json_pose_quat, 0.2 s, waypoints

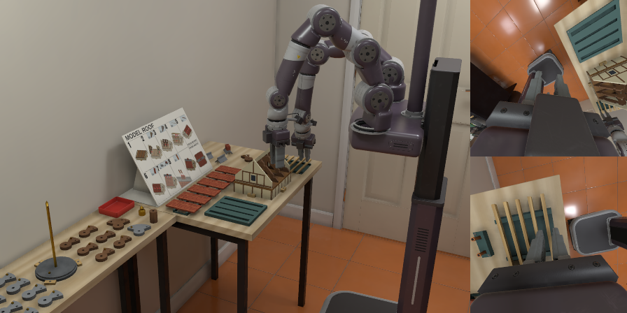R 389 -221 56, -2 -31 -95, -100 8 0, 18. L 331 346 259, -3 -2 -100, 68 -73 -1, 28. Base. Camera -182 1937 948, 36 -86 -37, -92 -39 0
{"right": {"position": [0.389, -0.221, 0.056], "rotation": [0.116, 0.671, -0.725, 0.107], "gripper": 0.018}, "left": {"position": [0.331, 0.346, 0.259], "rotation": [0.004, 0.930, 0.368, -0.017], "gripper": 0.028}, "base": [0.000, 0.000, 0.000]}

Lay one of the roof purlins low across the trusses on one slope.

{"right": {"position": [0.390, -0.219, 0.036], "rotation": [0.112, 0.671, -0.725, 0.109]}, "left": {"rotation": [0.003, 0.930, 0.368, -0.017]}}
